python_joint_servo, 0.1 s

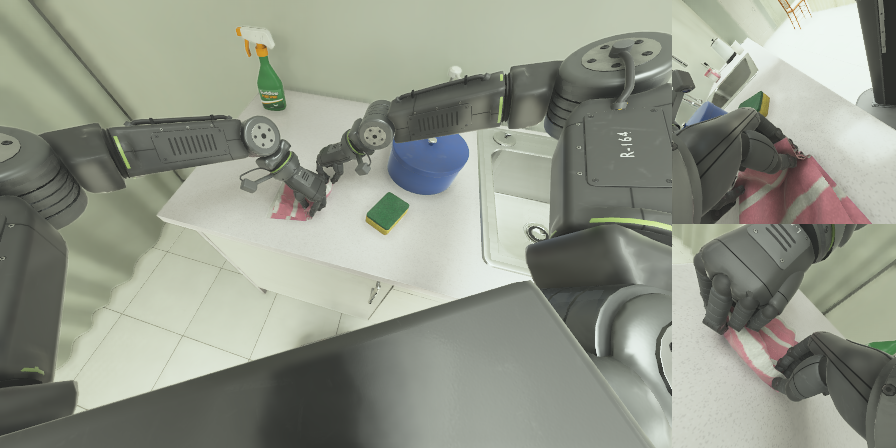R joints 103 44 -123 105 94 -27 -1, 520 -111 936, 1 1 -100, 53 85 1, 0, tips 13 33 103, 20 46 105, 5 45 104, -9 36 47, -19 35 43. L joints 93 18 -108 89 129 -54 -69, 437 -46 936, 0 0 -100, 53 85 0, 0, tips 11 -30 105, 21 -41 105, 3 -41 106, -9 -36 47, -18 -35 42. Torso joints 736. Camera 121 -19 1390, 50 -13 -86, -26 -97 0
right.servo_j([1.805, 0.768, -2.146, 1.828, 1.634, -0.473, -0.013])
right.gripper.move(0.000)
right.move_thumb(0.013, 0.033, 0.103)
right.move_index(0.020, 0.046, 0.105)
right.move_middle(0.005, 0.045, 0.104)
right.move_ring(-0.009, 0.036, 0.047)
right.move_little(-0.019, 0.035, 0.043)
left.servo_j([1.619, 0.321, -1.892, 1.550, 2.248, -0.937, -1.208])
left.gripper.move(0.000)
left.move_thumb(0.011, -0.030, 0.105)
left.move_index(0.021, -0.041, 0.105)
left.move_middle(0.003, -0.041, 0.106)
left.move_ring(-0.009, -0.036, 0.047)
left.move_little(-0.018, -0.035, 0.042)
torso.move(0.736)

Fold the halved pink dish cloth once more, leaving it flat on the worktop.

right.servo_j([1.800, 0.775, -2.152, 1.832, 1.628, -0.468, -0.015])
right.move_thumb(0.014, 0.047, 0.097)
right.move_index(0.018, 0.038, 0.102)
right.move_middle(0.005, 0.038, 0.101)
right.move_little(-0.018, 0.035, 0.043)
left.servo_j([1.616, 0.314, -1.899, 1.552, 2.246, -0.921, -1.205])
left.move_thumb(0.015, -0.052, 0.097)
left.move_index(0.017, -0.031, 0.101)
left.move_middle(0.004, -0.031, 0.101)
